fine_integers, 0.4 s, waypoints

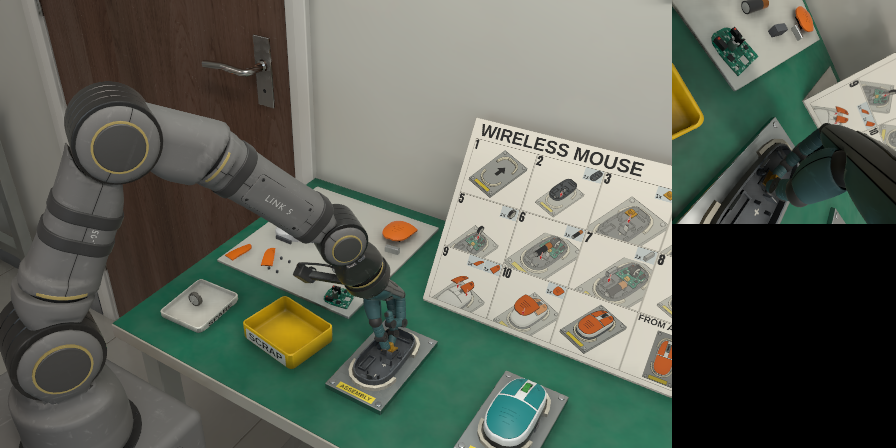R 423 -234 30, -25 -25 -93, 97 -9 -24, 0, tips 13 32 105, 13 49 105, 6 37 56. Base. Camera -257 -627 756, 68 48 -55, 56 -83 -2
42291,-23416,2954,22437,21059,-5682,0,1263,3234,10460,1342,4894,10503,560,3686,5564,0,0,0

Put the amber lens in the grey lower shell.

42215,-23394,2766,22078,20908,-3058,2,1334,3834,10285,1417,4455,10347,553,3682,5548,-15,-6,0
